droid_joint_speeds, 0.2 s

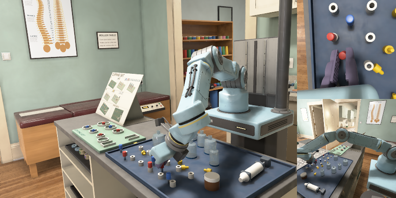R joints -21 70 17 52 -78 94 -81, 693 208 43, 10 -56 -82, -98 -18 0, 13. Torso joints 520. Base. Camera 1108 762 373, -55 -81 -18, -82 57 -6

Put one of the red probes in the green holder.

[0.13, -0.20, 0.12, 0.16, -0.12, 0.09, -0.07, 0.83, 0.000, 0.000, 0.000, 0.00]
